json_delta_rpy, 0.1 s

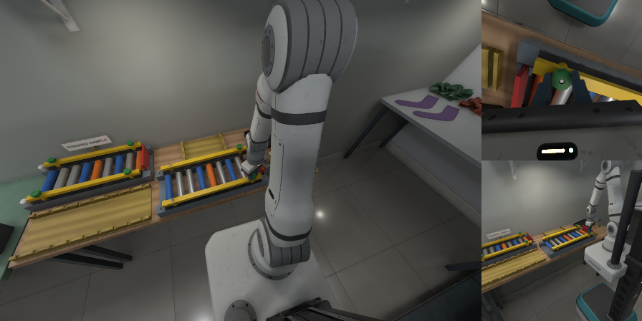R 372 -37 98, 0 0 -100, -47 88 0, 29. Base. Camera -4 130 740, 59 -17 -79, -28 -96 0

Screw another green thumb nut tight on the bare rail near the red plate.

{"arm": {"rotation": {"roll": 0.0, "pitch": 0.0, "yaw": -0.1}, "grip": 0.36}}
